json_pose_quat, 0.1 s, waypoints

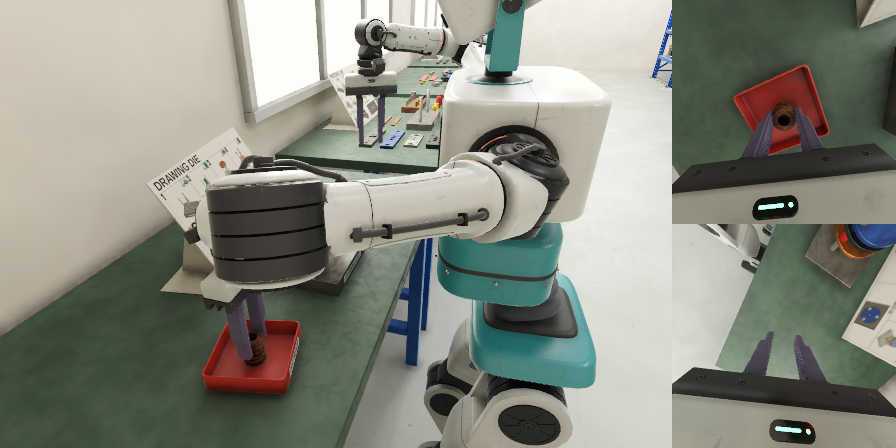R 352 -342 1074, 0 0 -100, 95 31 0, 38. L 429 259 886, 0 0 -100, -7 -100 0, 38. Base. Camera 112 724 1394, 28 -84 -47, -96 -29 -5
{"right": {"position": [0.352, -0.342, 1.074], "rotation": [0.001, -0.588, -0.809, -0.002], "gripper": 0.038}, "left": {"position": [0.429, 0.259, 0.886], "rotation": [0.002, 0.999, -0.033, 0.000], "gripper": 0.038}, "base": [0.000, 0.000, 0.000]}

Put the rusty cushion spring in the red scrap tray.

{"right": {"position": [0.352, -0.342, 1.073]}, "left": {"position": [0.429, 0.259, 0.884], "rotation": [-0.002, 0.999, -0.032, 0.001], "gripper": 0.054}}
